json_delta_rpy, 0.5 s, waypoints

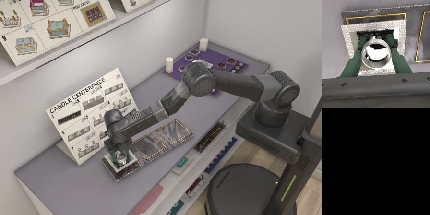R 493 587 71, 0 0 -100, -23 -97 0, 55. Base. Camera -157 1075 1107, 47 -56 -68, -77 -64 -1

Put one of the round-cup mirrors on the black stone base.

{"arm": {"position": {"x": 2.9, "y": -4.4, "z": -28.0}, "rotation": {"roll": 0.3, "pitch": -0.3, "yaw": -1.5}, "grip": 0.41}, "base": {"forward": 0.0, "left": 0.1, "turn_left": 0.0}}
